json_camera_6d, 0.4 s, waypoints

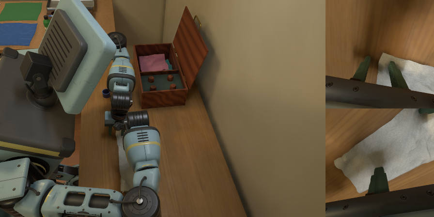R -98 182 1017, -7 67 74, 17 -72 67, 0. L -209 109 1147, -21 67 72, 97 3 26, 43. Base. Camera 959, 7 -66 -74
{"right": {"position": [-0.098, 0.182, 1.017], "rotation": [-0.983, -0.171, 0.066, 0.171, -0.723, 0.669], "gripper": 0.000}, "left": {"position": [-0.209, 0.109, 1.147], "rotation": [-0.148, -0.746, 0.649, 0.966, 0.032, 0.257], "gripper": 0.043}, "base": [0.000, 0.000, 0.000]}

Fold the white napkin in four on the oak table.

{"right": {"position": [-0.102, 0.192, 1.006], "rotation": [-0.983, -0.172, 0.066, 0.172, -0.723, 0.669], "gripper": 0.040}, "left": {"position": [-0.208, 0.101, 1.138], "rotation": [-0.149, -0.746, 0.649, 0.965, 0.035, 0.261], "gripper": 0.040}, "base": [0.000, 0.000, 0.000]}
